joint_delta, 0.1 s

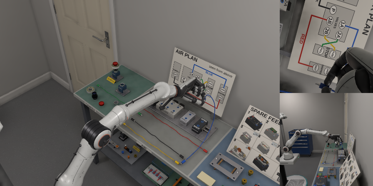R joints 3 37 62 -66 26 -18, 938 -170 260, 42 -81 -40, 88 47 -2, 0, tips 24 52 154, 26 78 157, 9 64 88, -14 61 80, -31 59 72. Torso joints 430. Base. Camera -128 -658 1307, 55 51 -66, 67 -75 -1

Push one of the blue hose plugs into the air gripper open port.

R498570446448482560501t501512494i502489494m500500500r500500500l501500500
